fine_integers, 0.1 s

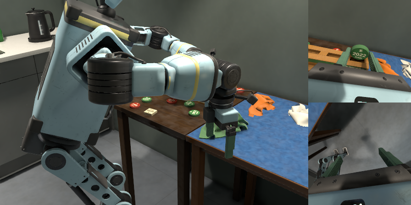R 336 -507 957, 0 0 -100, 0 -100 0, 110. L 698 136 920, 83 47 -31, 50 -87 0, 53. Base. Camera -29 -1198 1442, 23 88 -42, 96 -27 -4
33567,-50689,95664,-31416,-2,-1,11000,69795,13620,91984,-22451,-6022,-16323,5285,0,0,0

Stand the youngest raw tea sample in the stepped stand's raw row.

33563,-50689,95666,-31418,-8,0,11000,69870,13686,91585,-22454,-6025,-16313,4185,-4,4,0
